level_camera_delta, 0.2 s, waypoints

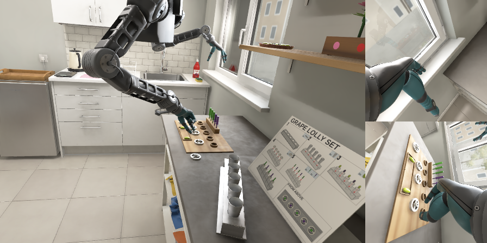R 84 462 1049, 54 81 -24, 40 1 92, 16, tips 15 25 124, 15 68 125, 6 44 74, -10 40 65. L 261 170 1674, 0 100 0, -99 0 16, 96, tips 15 12 123, 21 -106 124, 4 -106 125, -13 -107 122. Base. Camera 553, 3 37 93, 100 -8 0

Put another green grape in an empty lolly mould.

R488505553501481501499t500500500i500500500m500500500r500500500 L500500500500500500500 B500500500
